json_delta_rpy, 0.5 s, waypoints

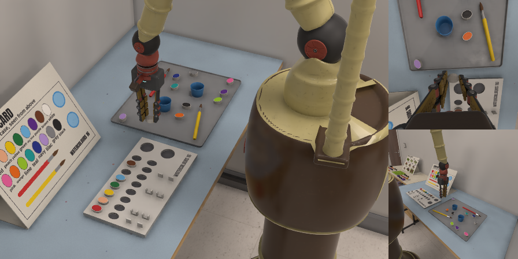R 536 -138 92, 1 -1 -100, -99 17 -1, 30. Base. Camera 63 1256 1284, 17 -74 -65, -97 -23 1

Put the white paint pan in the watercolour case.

{"arm": {"position": {"x": 7.4, "y": 123.2, "z": -24.5}, "rotation": {"roll": 0.5, "pitch": 0.1, "yaw": -0.8}, "grip": 0.20}, "base": {"forward": 0.0, "left": -0.1, "turn_left": 0.0}}
